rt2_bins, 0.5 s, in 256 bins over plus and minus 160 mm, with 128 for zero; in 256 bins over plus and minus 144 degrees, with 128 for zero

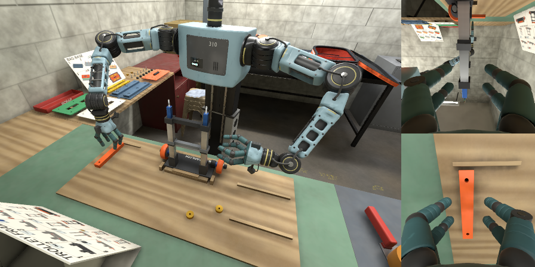R 461 -310 69, -1 1 -100, -20 98 1, 51, tips 19 -34 131, 19 34 131, -19 34 131, -19 -34 131. L 362 221 209, 16 -99 0, 99 16 0, 51, tips 19 34 131, 19 -34 131, -19 -34 131, -19 34 131. Base. Camera 876 408 652, -71 -39 -58, -50 86 3

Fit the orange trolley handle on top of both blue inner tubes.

0 128 128 128 128 128 128 137 128 128 128 128 128 128 128 128 128 128 128 128 128 128 128 128 128 128 137 128 128 128 128 128 128 128 128 128 128 128 128 128 128 128
